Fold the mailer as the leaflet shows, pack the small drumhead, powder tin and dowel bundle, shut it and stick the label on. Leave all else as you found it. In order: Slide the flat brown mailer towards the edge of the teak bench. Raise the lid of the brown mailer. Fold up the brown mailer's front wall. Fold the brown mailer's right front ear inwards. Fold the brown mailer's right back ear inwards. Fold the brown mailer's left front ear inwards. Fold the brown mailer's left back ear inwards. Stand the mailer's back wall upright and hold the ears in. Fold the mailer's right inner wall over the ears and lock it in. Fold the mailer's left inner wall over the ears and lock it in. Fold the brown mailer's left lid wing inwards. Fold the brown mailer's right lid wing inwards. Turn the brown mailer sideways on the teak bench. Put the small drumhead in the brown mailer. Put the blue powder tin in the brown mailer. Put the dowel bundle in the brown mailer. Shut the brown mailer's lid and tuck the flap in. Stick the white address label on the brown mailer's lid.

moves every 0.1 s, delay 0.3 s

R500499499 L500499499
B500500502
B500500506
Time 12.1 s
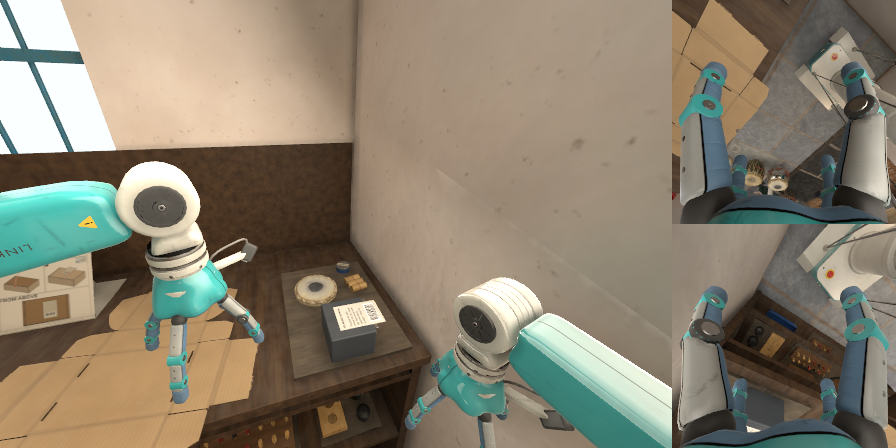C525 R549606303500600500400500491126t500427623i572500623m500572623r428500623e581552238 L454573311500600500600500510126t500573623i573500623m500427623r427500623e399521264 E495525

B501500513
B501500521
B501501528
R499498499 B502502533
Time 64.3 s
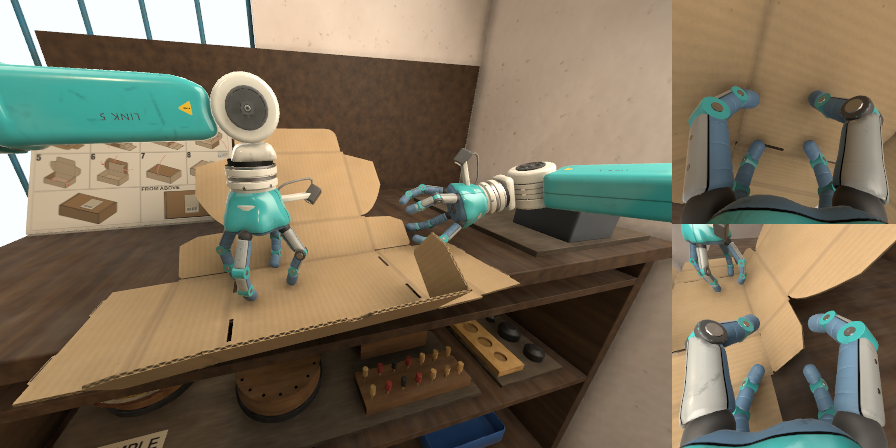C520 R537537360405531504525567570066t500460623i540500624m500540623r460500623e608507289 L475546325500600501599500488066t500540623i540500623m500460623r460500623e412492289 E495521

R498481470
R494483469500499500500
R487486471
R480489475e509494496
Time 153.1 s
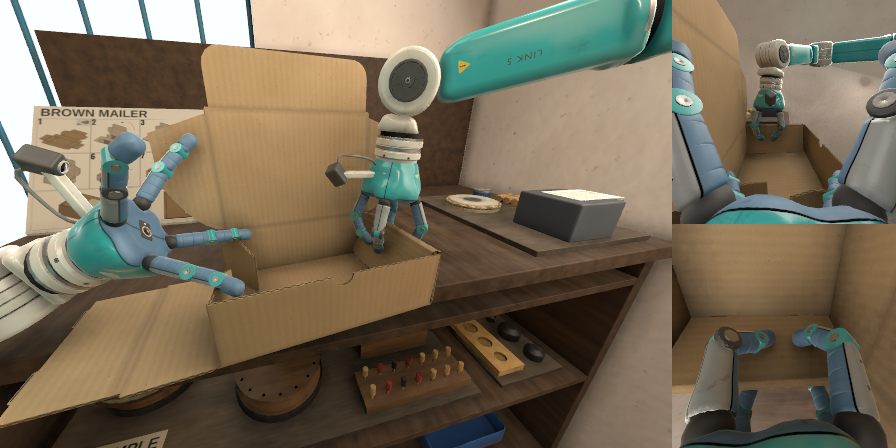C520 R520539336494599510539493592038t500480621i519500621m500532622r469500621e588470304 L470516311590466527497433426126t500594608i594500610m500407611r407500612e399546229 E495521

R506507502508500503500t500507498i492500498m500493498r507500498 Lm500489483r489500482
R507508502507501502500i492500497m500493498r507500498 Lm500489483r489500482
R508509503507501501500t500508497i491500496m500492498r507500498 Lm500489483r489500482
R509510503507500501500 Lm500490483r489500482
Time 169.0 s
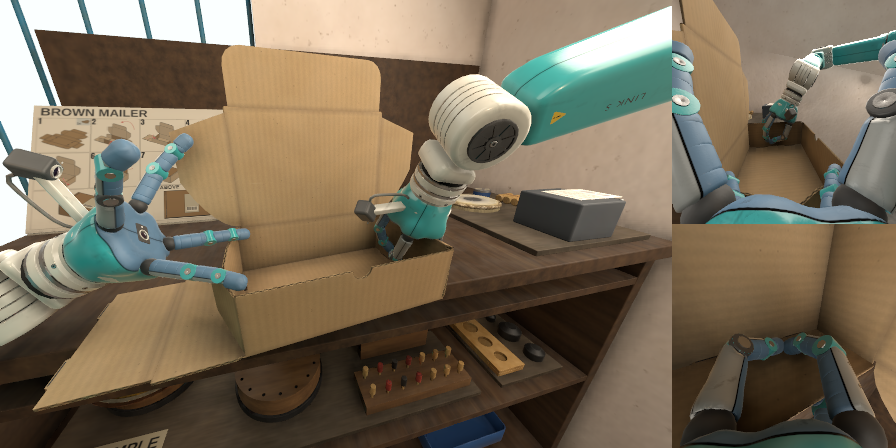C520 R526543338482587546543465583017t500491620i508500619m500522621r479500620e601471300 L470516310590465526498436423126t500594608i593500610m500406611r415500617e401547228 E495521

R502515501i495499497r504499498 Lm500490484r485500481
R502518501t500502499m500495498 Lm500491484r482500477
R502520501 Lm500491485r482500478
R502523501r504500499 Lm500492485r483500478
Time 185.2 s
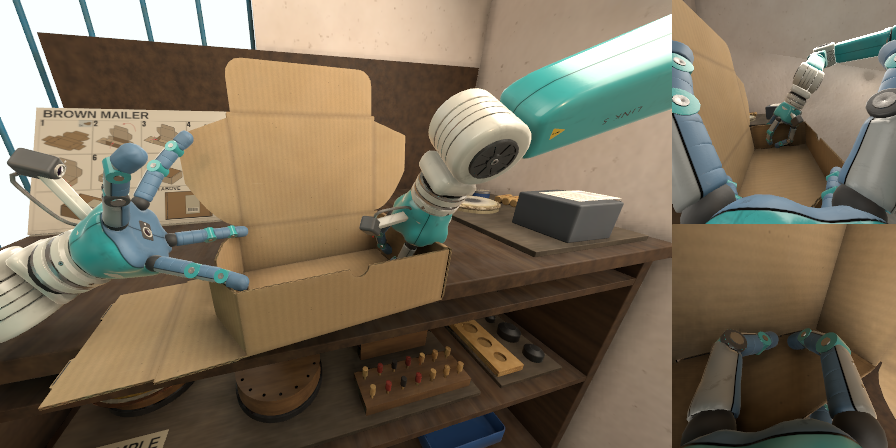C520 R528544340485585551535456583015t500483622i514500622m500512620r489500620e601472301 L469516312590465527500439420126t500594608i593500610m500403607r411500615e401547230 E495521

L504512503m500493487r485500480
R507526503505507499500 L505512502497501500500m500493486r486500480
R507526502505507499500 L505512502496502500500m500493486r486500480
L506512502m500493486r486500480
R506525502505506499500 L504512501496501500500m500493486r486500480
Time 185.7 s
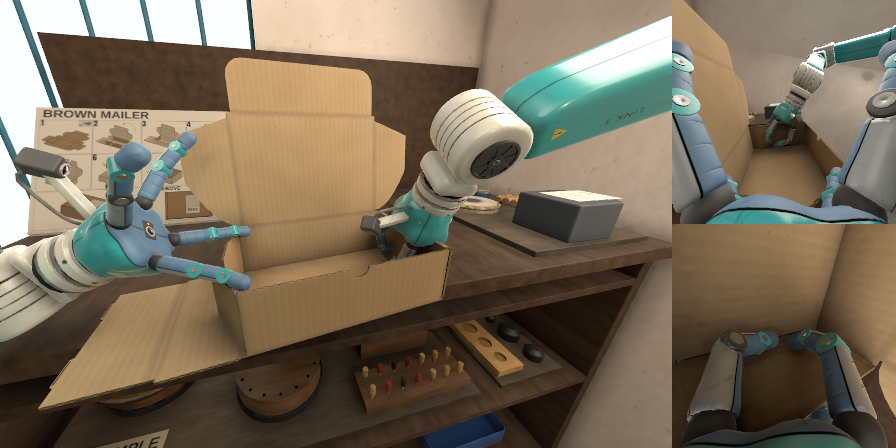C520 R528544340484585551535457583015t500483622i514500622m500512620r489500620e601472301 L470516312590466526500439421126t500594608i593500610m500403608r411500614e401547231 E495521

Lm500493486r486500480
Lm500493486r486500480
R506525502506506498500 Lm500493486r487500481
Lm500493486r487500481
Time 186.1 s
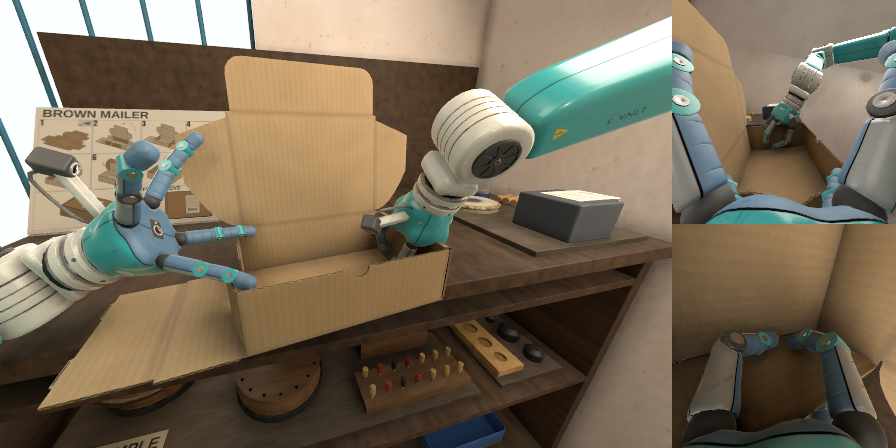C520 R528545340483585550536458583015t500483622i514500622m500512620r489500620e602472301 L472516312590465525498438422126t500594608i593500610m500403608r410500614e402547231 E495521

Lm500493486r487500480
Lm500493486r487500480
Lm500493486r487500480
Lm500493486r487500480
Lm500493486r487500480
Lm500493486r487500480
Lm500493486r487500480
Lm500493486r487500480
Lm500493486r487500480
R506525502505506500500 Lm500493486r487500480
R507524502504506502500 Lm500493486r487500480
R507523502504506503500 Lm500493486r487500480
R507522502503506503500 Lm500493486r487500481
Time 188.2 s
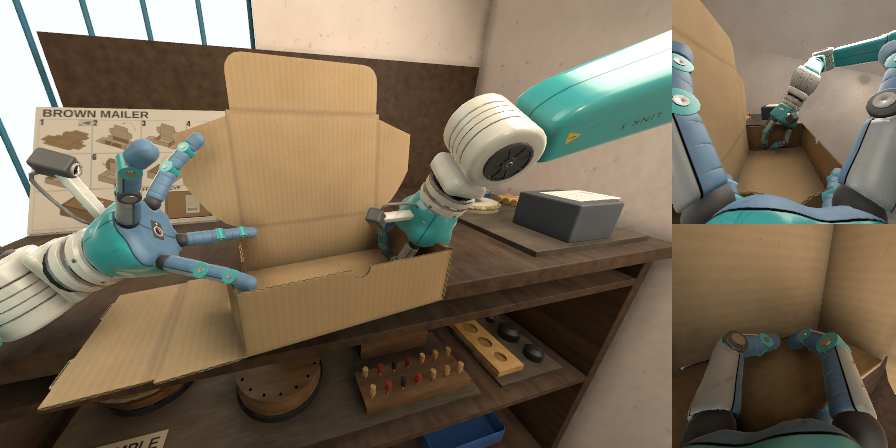C520 R528545340477584548543464583014t500485621i515500622m500512620r489500620e605474299 L472516312590465525497437423126t500594608i593500610m500404608r410500614e402547231 E495521

Lm500492486r486500481
Lm500492486r486500481
Lm500492486r486500481
Lm500492485r486500480
Lm500492485r486500480
Lm500492485r486500480
Lm500492486r486500481
Lm500492486r486500481
Lm500492486r486500481
Lm500492485r486500480
Lm500492485r486500480
Lm500492485r486500480
Lm500492486r486500481
Lm500492486r486500481
Lm500492485r486500480
Lm500492485r486500480
Lm500492485r486500480
Lm500492486r486500481
Lm500492486r486500481
Lm500492485r486500480
Lm500492485r486500480
Lm500492485r486500480
Lm500492486r486500481
Lm500492486r486500481
Lm500492485r486500480
Lm500492485r486500480
Lm500492485r486500480
Lm500492486r486500481
Rt500502500i496500499 Lm500492486r486500481
R505515502503502499500t500501500i498500499m500499500 Lm500492485r486500480
R504508502t500499500i501500500m500501500r499500500 Lm500492485r486500480
R502501501503502499500t500498500i502500500m500502500r498500500 Lm500492485r486500480
R500493501502502498500t500497500i503500500m500503500r496500500 Lm500492485r487500480
R499485500498501497500t500496500i504500500m500505500r496500500 Lm500492485r487500480
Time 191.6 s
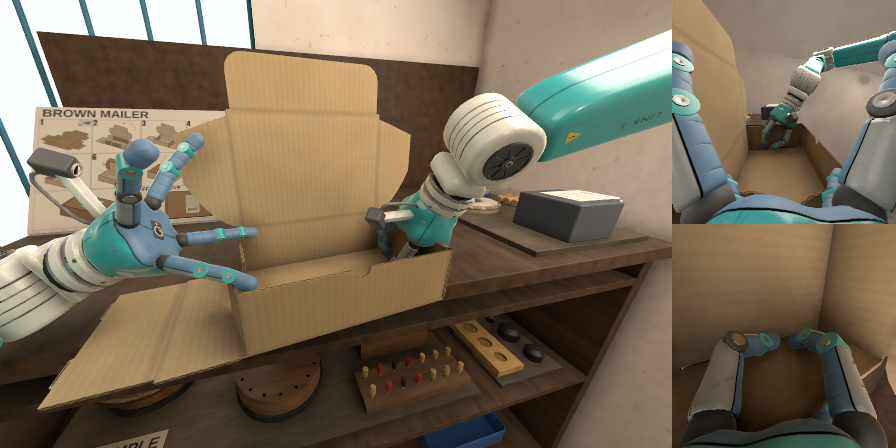C520 R528545339477585548543465583014t500485621i515500622m500512621r488500620e605473299 L472516312590465525497437423126t500594608i593500610m500404609r410500614e402547231 E495521

R499479498493501495500t500488501i512500501m500513502r487500502 Lm500492485r487500480
R501474497486501492500t500479501i520500501m500521502r478500502 Lm500492485r487500480
R502470495480501491500i518500501m500520502r479500502 Lm500492485r487500480
R502465496476500490500m500514501r485500501 Lm500492485r487500480
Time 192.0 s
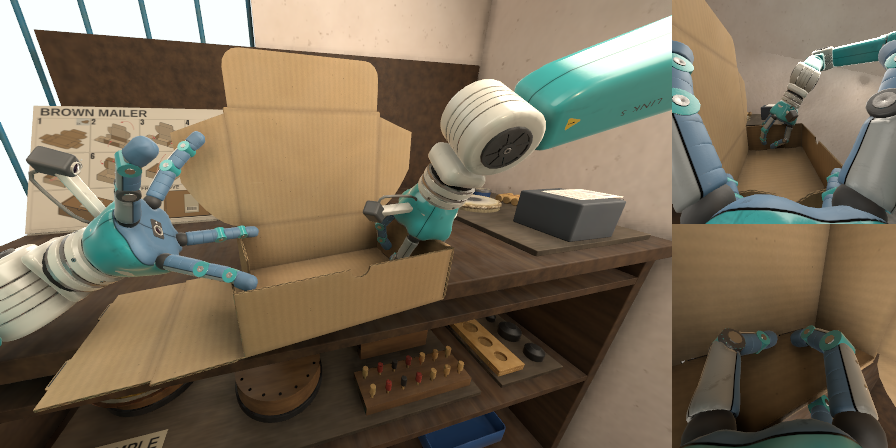C520 R527542339480586547543465583021t500481621i518500622m500515620r485500620e604471299 L472516312590465525496436423126t500594608i593500610m500404609r410500614e402547231 E495521

R500462497475501490500 Lm500492485r487500480
R481474495480508494500m500504500 Lm500492485r487500480
R460494492487518497500t500500501 Lm500492485r487500480
R461521496493517498500i501500500e457512511 Lm500492485r487500480
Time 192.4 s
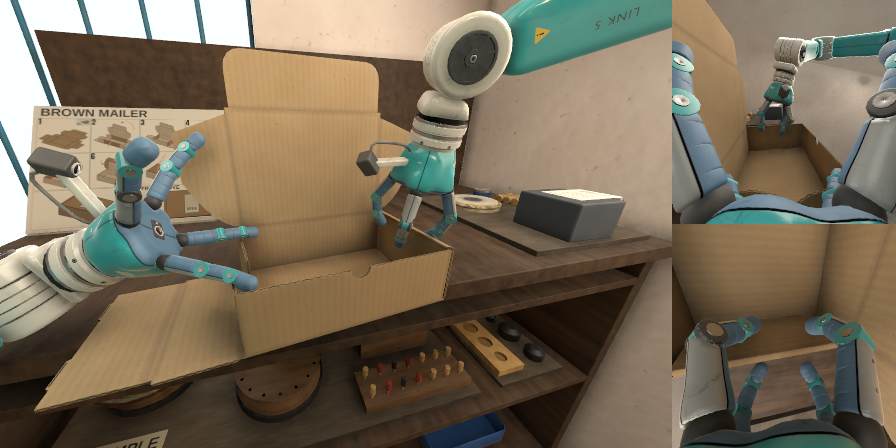C520 R529528336494598517540486591063t500461623i538500623m500537623r463500623e595458301 L472516312590465525496436423126t500594608i593500610m500404609r410500614e402547231 E495521

R477543502497509499500e470523508 Lm500492485r487500480
R491547505 Lm500492485r487500480
R497538505 Lm500492485r487500480
R501528504 Lm500492485r486500480
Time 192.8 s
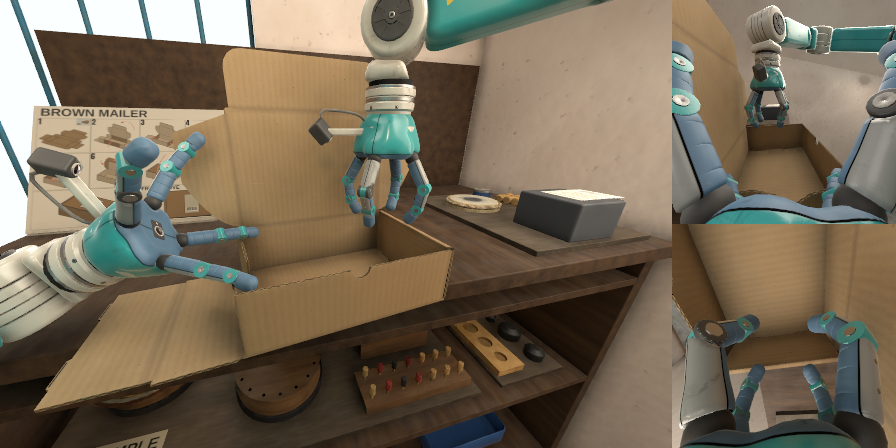C520 R516529334500600500556500583066t500460623i539500623m500539623r461500623e579462305 L472516312590465525496436423126t500594608i593500610m500404609r410500614e403547231 E495521

R504523502m500503501 Lm500492485r486500480
R504518502 Lm500492485r486500480
R504517502m500504500 Lm500492485r486500481
R504514502 Lm500492485r487500481
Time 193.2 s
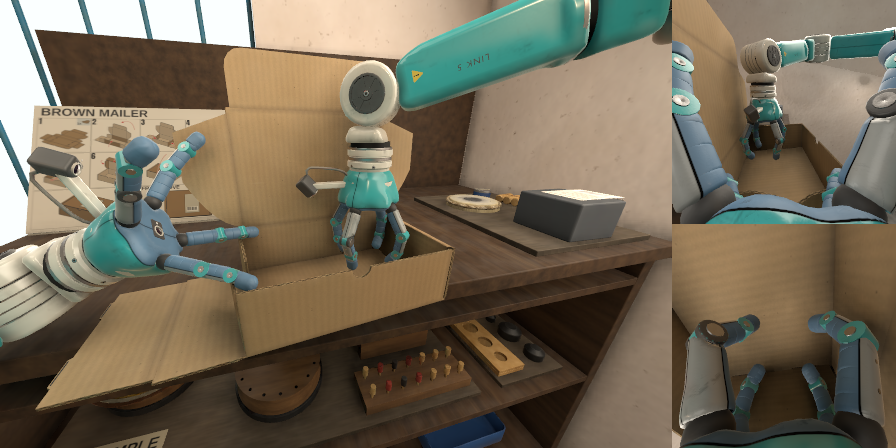C520 R513544335501600500557499582064t500460623i539500623m500538623r461500623e575470306 L472516312590465525496436423126t500594608i593500610m500404609r410500614e402547231 E495521

R504514502 L500512501499500502500m500492485r486500480
Lm500492485r486500480
Ri501500500m500504500r499500501 Lm500492485r486500480
Lm500492485r486500480
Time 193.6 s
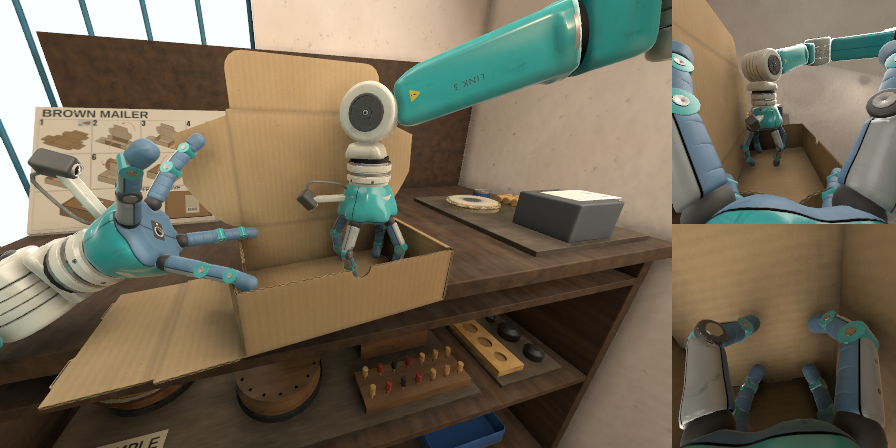C520 R513546335500600501556499583064t500461623i539500623m500539623r461500623e575471307 L472516312590465525496436423126t500594608i593500610m500404609r410500614e402547231 E495521

Lm500492485r486500480
Rt500499501i502500501 Lm500492485r486500480
Rm500504500 Lm500492485r486500480
Rm500505500 Lm500492485r486500480
Lm500492485r486500480
Rr499500502 Lm500492485r486500480
Lm500492485r486500480
Rt500498501r498500502 Lm500492485r486500480
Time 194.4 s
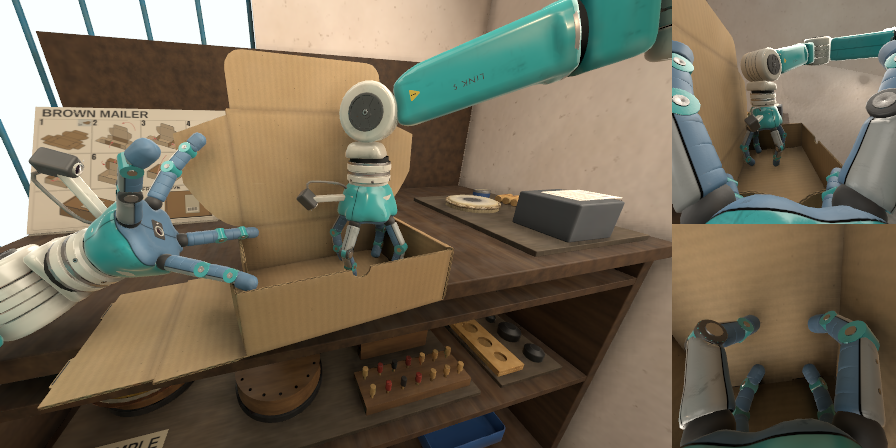C520 R513546335500600500556500583064t500461623i539500623m500539623r461500623e575471306 L472516312590465525496436423126t500594608i593500610m500404609r410500614e402547231 E495521

Rm500506500 Lm500492485r486500480
Ri503500501 Lm500492485r486500480
Lm500492485r486500480
Lm500492485r486500480
Lm500492485r486500480
Lm500492485r486500480
Rm500507500 Lm500492485r486500480
Lm500492485r486500480
Rr497500502 Lm500492485r486500480
Rt500497501i504500502 Lm500492485r486500480
Lm500492485r486500480
Lm500492485r486500480
Rt500497500m500508499 Lm500492485r486500480
Ri505500501 L499510501m500492485r486500480
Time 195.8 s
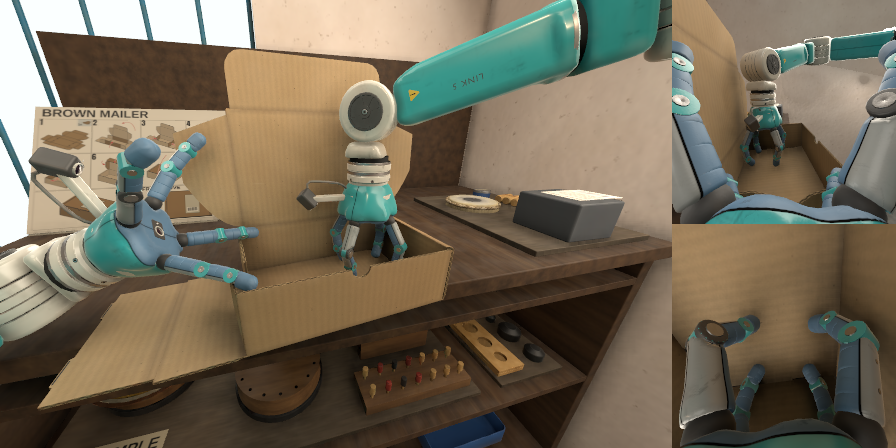C520 R513546335500600500556500583065t500461623i539500623m500539623r461500623e575471307 L472516312590465525497436423126t500594608i593500610m500404609r410500614e402547231 E495521

L499505501m500492485r486500480
L499498501m500492485r486500480
Ri506500501 L499490501m500493486r487500481
L498486500499499502500m500496489r490500484
L497489501496499511500m500504502r494500488
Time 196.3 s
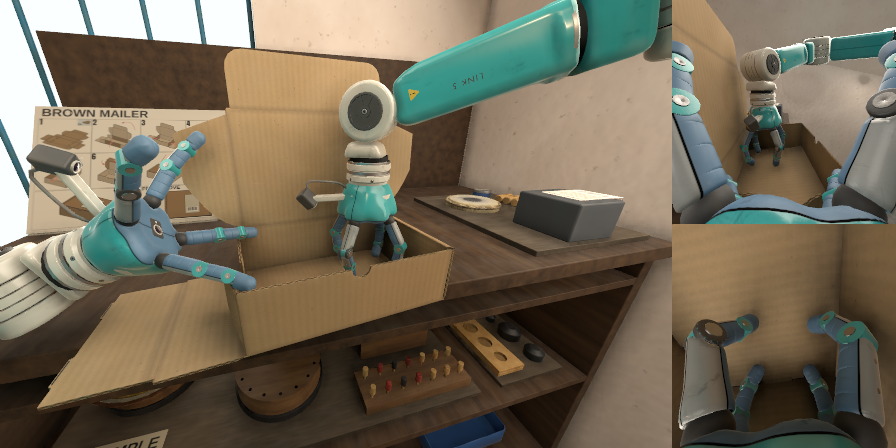C520 R513546335500600500556500583067t500459623i538500623m500540623r460500623e575471306 L472515312591466525497436423126t500594608i593500610m500401605r406500610e401546231 E495521

Rt500499501i507500502 L498497502492498522500m500508506r497500490e448462515
Rm500506500 L498502503490497528500m500507506r499500493
L499503503489497529500m500504502r506500504
Ri508500501r498500501 L499503503489497528500r508500507
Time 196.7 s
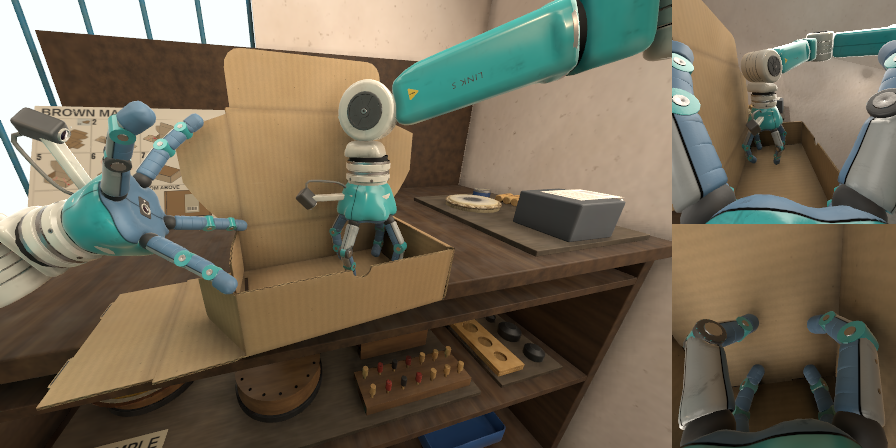C520 R513546335501600500557500583067t500459623i538500623m500540623r460500623e575471306 L471512312594483529510432428126t500593608i593500610m500402607r397500602e389538234 E495521

L499504503490497527500r507500505
Ri509500501 L499508504490497525500r503500502
Rt500499500m500505499 L500514505491497522500r500500498
Rt500499500 L505524506495498513500m500497496r498500497
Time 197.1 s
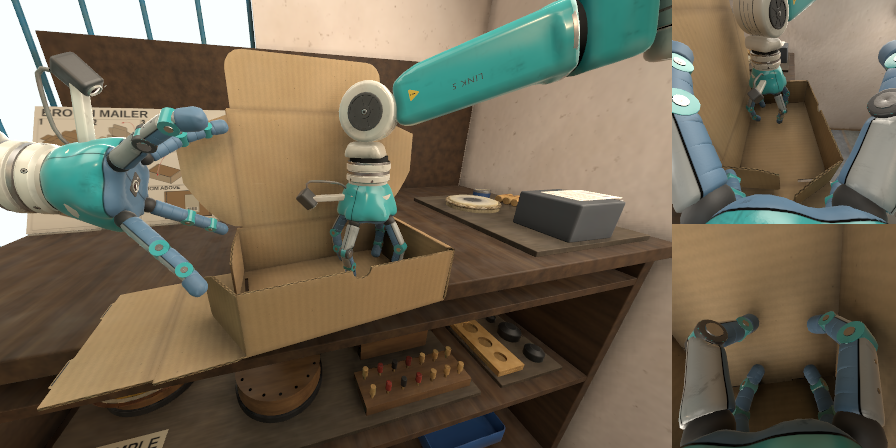C520 R513546335500600500556500583068t500460623i538500623m500541623r460500623e575471306 L471513313592521532538431438126t500594608i593500610m500409613r405500609e372516244 E495521

Rt500500499 L513529507498499505500m500497496
Rt500501500m500505500 L520521508m500497496r497500496
Ri508500502 L524507510m500497496r497500496
Rm500504500 L525501511m500497496r497500496
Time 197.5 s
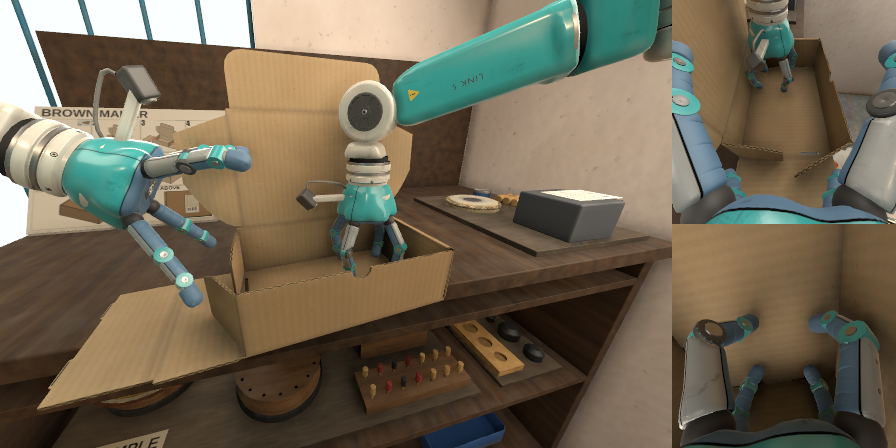C520 R513546335500600500556500583067t500460623i539500623m500540623r460500623e575471306 L472522314582547532556438446126t500594608i593500610m500409613r409500613e369499254 E495521

L526500512m500497496r497500495
Rr499500502 L526500512m500498496r497500495
Ri509500502 L526499513m500499496r498500494
L524500513m500498495r498500494
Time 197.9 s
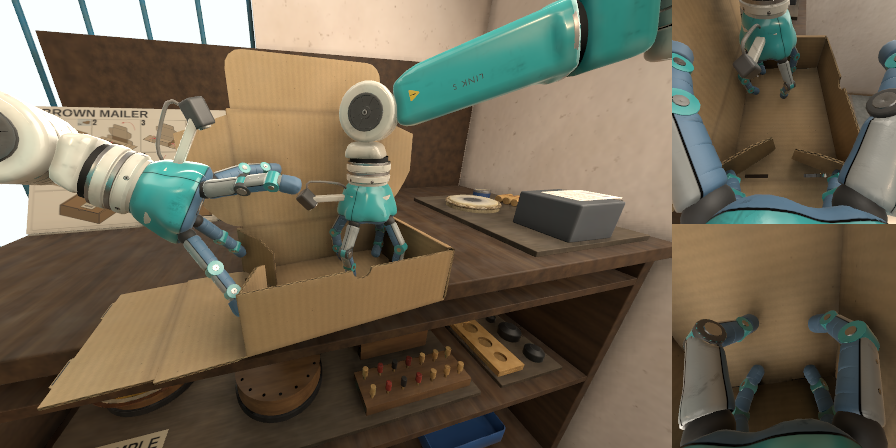C520 R513546335500600501557500582068t500460623i539500623m500541623r460500623e575471306 L481525318582547532557438446126t500594608i593500610m500407612r408500612e377505261 E495521

Rm500503500 L522499512m500498493r497500492
Rt500501501 L515499510m500495491r495500490
L508499506m500493488r493500487
Rm500502500 L505500499m500491486r492500486
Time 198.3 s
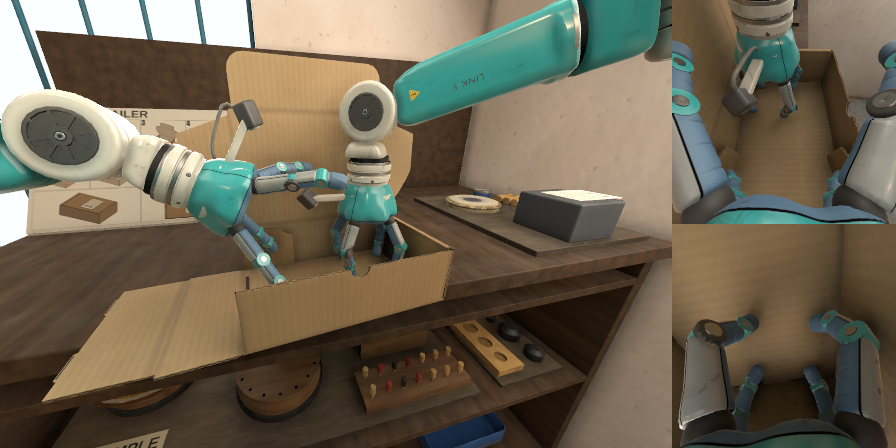C520 R513546335500600501557500582068t500460623i540500623m500541623r460500623e575471306 L491525323582548532557437447126t500594608i593500610m500408612r407500612e385507268 E495521

Rt500501500m500501500r499500502 L506500494m500490484r491500485
L505500493m500491484r492500486
Ri507500501 L502501494m500491485r492500485
Rm500501500 L488501494m500492485r491500484
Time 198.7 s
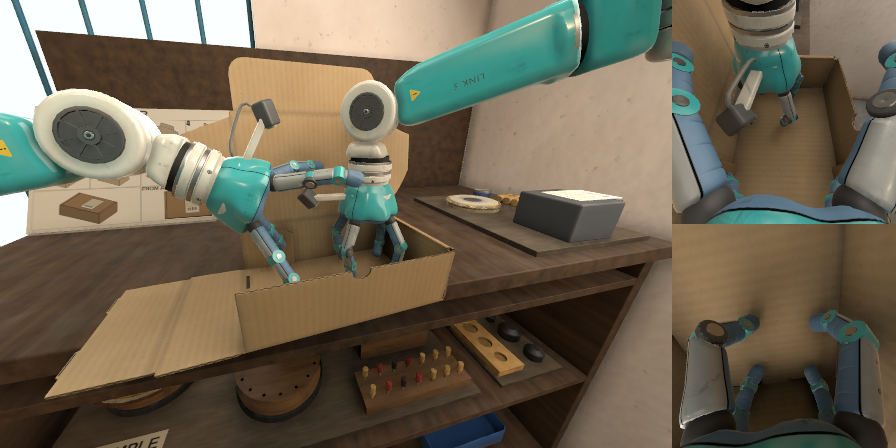C520 R513546335500600500557500582068t500460624i540500623m500541623r460500623e576471306 L494525323582548532557438446126t500594608i593500610m500405609r404500609e389508271 E495521

Rm500500499r500500502 L472501492m500493486r491500484
L463501490m500495488r491500485
Ri506500501 L463499490m500497491r496500489
Rm500501500 L465497489m500498491r498500491
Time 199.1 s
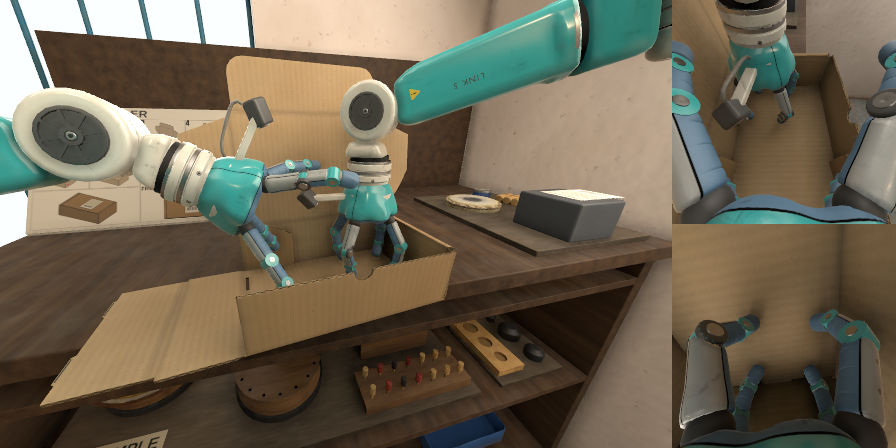C520 R513546335500600500557500582067t500460623i541500623m500541623r460500623e575471306 L491525321582547532556438445126t500594608i593500610m500400605r403500608e387508269 E495521

Rm500501501 L467493489m500505503r505500504
L471486490m500508507r508500507
Ri505500502 L475480492m500508506r507500506
Ri505500501r501500502 L485486495m500504502r503500502
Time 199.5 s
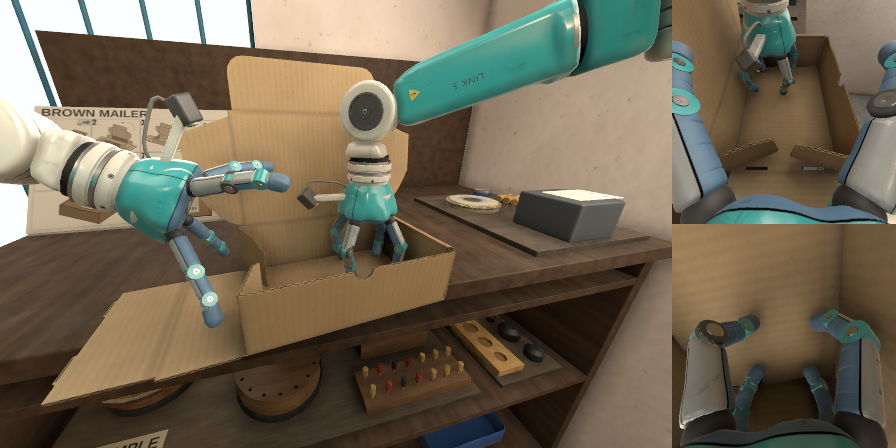C520 R513546335500600500557500582066t500460623i541500623m500540623r460500623e575471306 L474524315582547532557438446126t500594608i593500610m500398602r398500603e372503256 E495521

Rt500500499 Lm500500499r500500499
Ri504500501 L500499501m500498497
Lm500497497
hold
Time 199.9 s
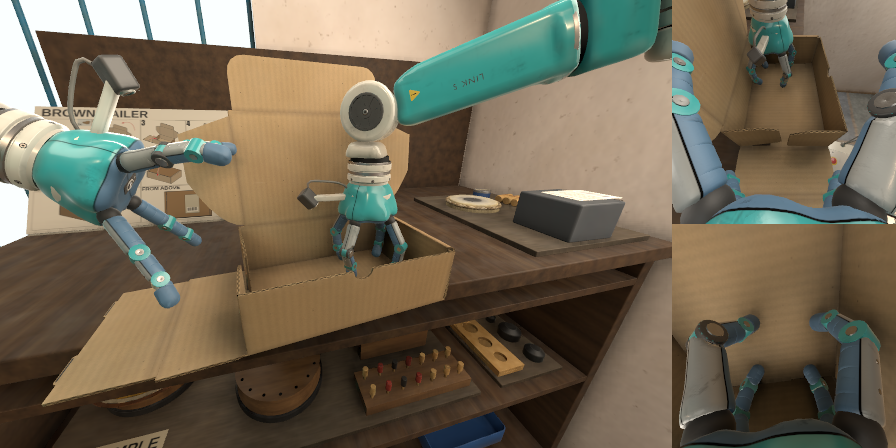C520 R513546335500600500557500582067t500460623i541500623m500540623r460500623e575471306 L467518312582547532557438446126t500594608i593500610m500408612r408500612e367498251 E495521

Rt500500501m500499500 Lr497500496
Ri503500502 Lm500497496r497500496
Lm500497496r497500496
Lm500497496r497500496
Ri502500501 Lm500497496r497500496
Lm500497496r497500496
Lm500497496r497500496
Rr502500502 Lm500497496r497500496
Lm500497496r497500496
Rt500500499i501500501r502500501 Lm500497496r497500496
Lm500497496r496500496
Lm500497496r496500496
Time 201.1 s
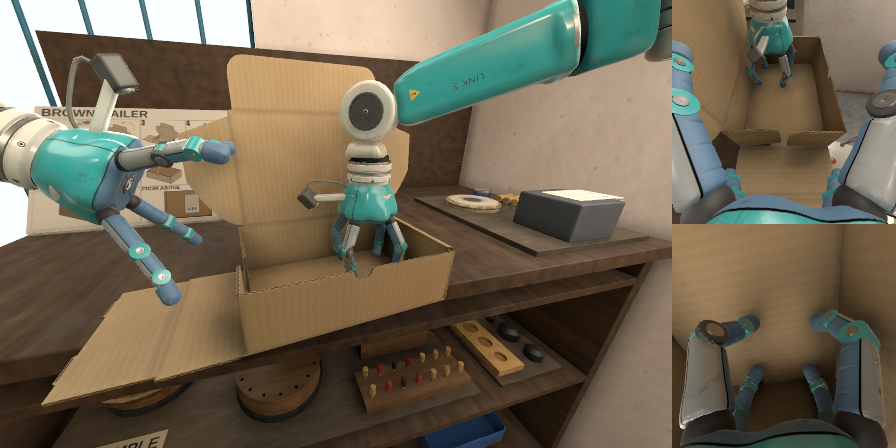C520 R513546335500600500557500582066t500461623i541500623m500540623r460500623e575471306 L467518312582547532557438446126t500594608i593500610m500409613r409500613e367498251 E495521

Lm500496496
Rt500500501i500500501 Lm500496496
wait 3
Ri499500501r503500502
hold
hold
Lr497500496
Ri498500501 Lm500497496r497500496
Lm500497496r497500496
Lm500497496r497500496
Rt500499499m500499499 Lm500497496r496500496
Lm500496496r496500496
Ri497500501 Lm500496496
Rm500501500r504500501
Rt500501500
Rt500501501
Ri496500501m500502501
hold
hold
Lm500497496r497500496
Rr505500501 Lt500497503i499500501m500500498r500500498
Lt500491508i492500506m500506503r506500503
Rm500501500 Lt500484512i485500511m500514508r514500508
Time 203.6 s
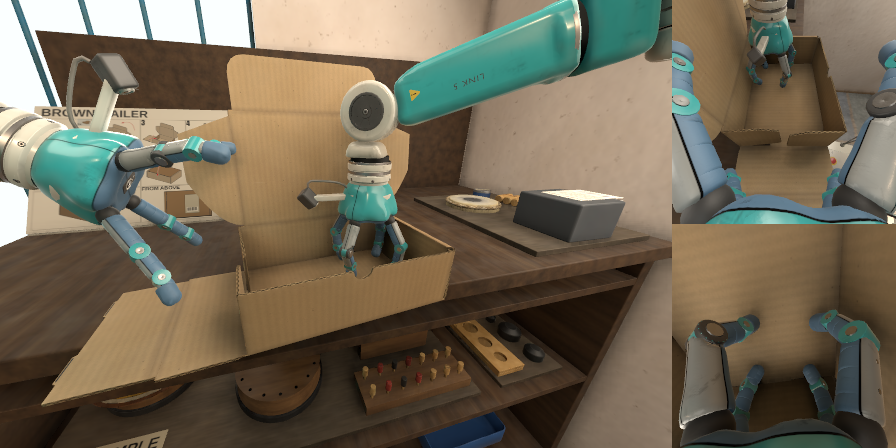C520 R513546335500600500557500582066t500460623i541500623m500540623r459500623e575471306 L467518312582547532557438446126t500594608i593500610m500409613r409500613e367498251 E495521

Ri495500500 Lt500483511i482500511m500515509r515500509
Lm500512507r512500507
Rr506500501 Li492500504
hold
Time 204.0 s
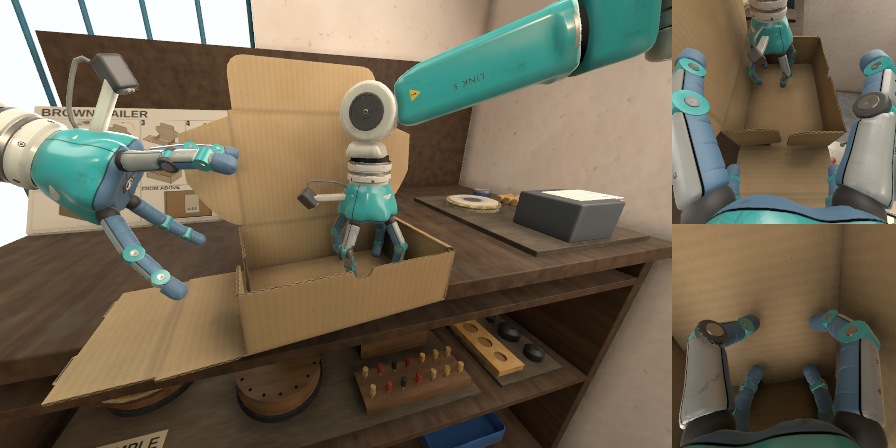C520 R513546335500600500557500582066t500460623i541500623m500540623r459500623e575471306 L467518312582547532557438446126t500579620i581500619m500420620r420500620e367498251 E495521

Lt500499501
L498500499499499498500t500495500i495500500m500505500r505500500
Rt500500499i494500500 L483502487493494490500t500488500i488500500m500512500r512500500
L467503474488489482500t500488500i488500500m500511500r511500500
L462503470486488480500t500490500i489500500m500510499r510500499e477500437
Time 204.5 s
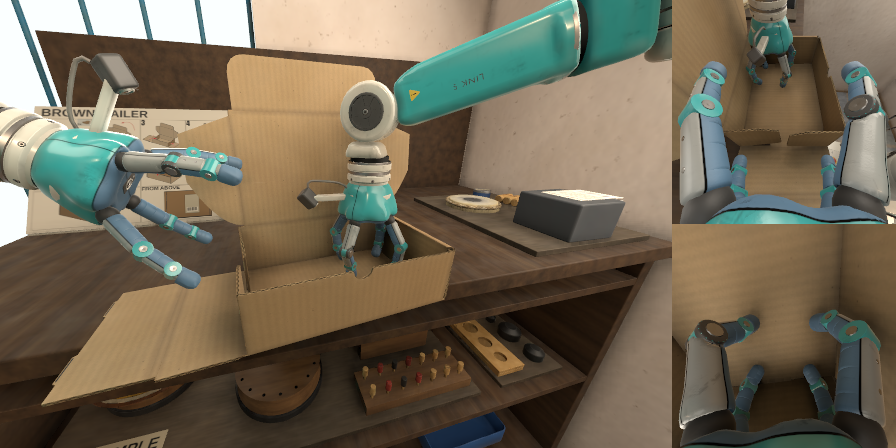C520 R513546335500600500557500582066t500460623i541500623m500540623r459500623e575471306 L467518312582547532556438446126t500573623i573500623m500427623r427500623e367498250 E495521

Rr507500501 L467503473487488481500t500494500i496500500m500503500r503500500e485504439
Rt500500501 L469504475488489482500i497500500m500504500r504500500e494514439
L468506474487489481500t500504501i495500501m500505501r505500501
Ri493500501 L468510474486488481500t500503500i498500500m500502500r502500500
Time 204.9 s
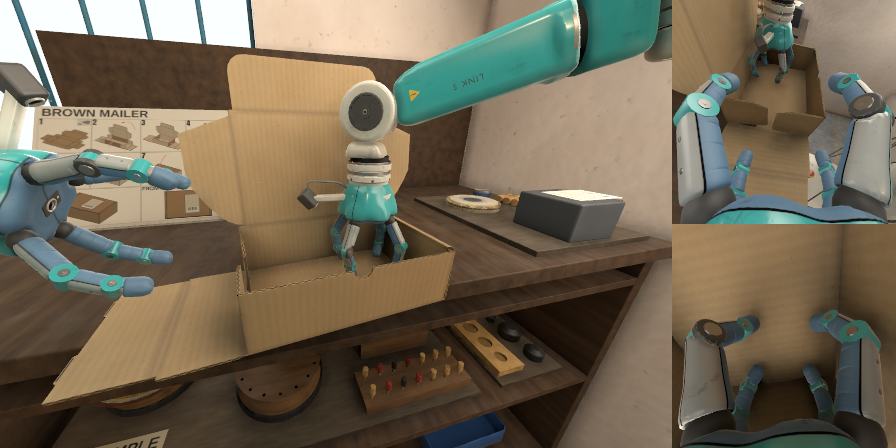C520 R513546336500600500557500582066t500460622i541500623m500540623r459500623e575471306 L454519302587532538545418466104t500558623i558500623m500441623r441500623e358498226 E495521

L468519476485486480500t500501500i498500500m500501500r501500500
L471529479485486480500t500493500i492500500m500507500r507500500
Rr508500502 L483541487489490486500t500497500i499500500m500501500r501500500
L498546497494495493500t500493500i493500500m500508500r508500500
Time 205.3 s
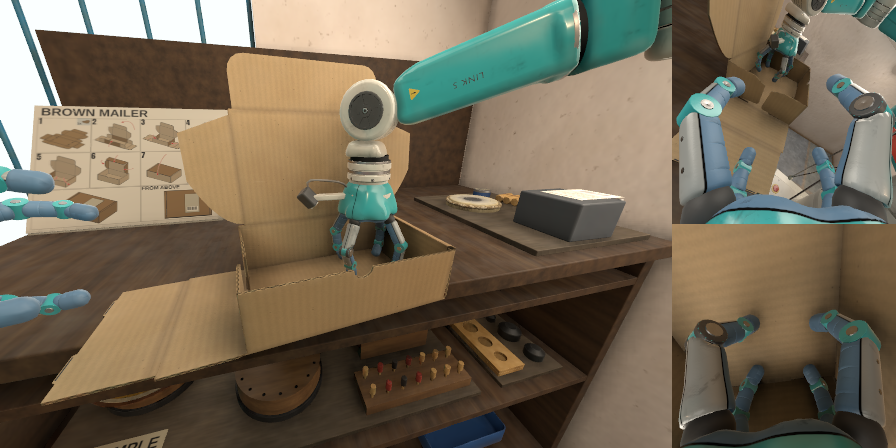C520 R513546335500600500557500582066t500460623i541500623m500540623r459500623e575471306 L441522290586516549524404489102t500560624i555500624m500444624r444500624e362508198 E495521

L508531506t500501499i505500499m500496499r496500499
Rr508500501 L513510510
Ri492500500 L515500511499500500500
L515499511t500501500
